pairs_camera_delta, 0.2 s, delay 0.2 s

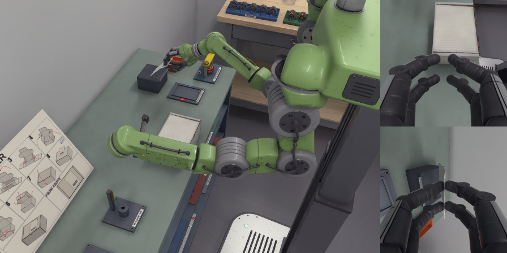R -94 -283 1538, -78 21 59, -53 -72 -45, 0, tips 18 -5 146, 18 9 146, -18 8 146, -18 -6 145. L -134 59 1220, 21 6 98, 95 24 -22, 10, tips 19 13 147, 18 -13 146, -18 -13 147, -18 13 147. Base. Camera 1921, 2 -71 -70

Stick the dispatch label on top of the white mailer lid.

R: position x=+24 y=+81 z=-75 rotation rx=-0.1 ry=-0.1 rz=-0.1 thumb thumb_x=+0 thumb_y=+2 thumb_z=-1 index index_x=+0 index_y=-3 index_z=-1 middle middle_x=+0 middle_y=-3 middle_z=-1 ring ring_x=+0 ring_y=+2 ring_z=-1 | L: position x=+2 y=-34 z=+36 rotation rx=-4.9 ry=-1.7 rz=+1.0 grip=+1 thumb thumb_x=+0 thumb_y=+1 thumb_z=+0 index index_x=+0 index_y=+0 index_z=+0 middle middle_x=+0 middle_y=+0 middle_z=+0 ring ring_x=+0 ring_y=+0 ring_z=+0 | base forward=+0 left=+0 turn_left=+0.0
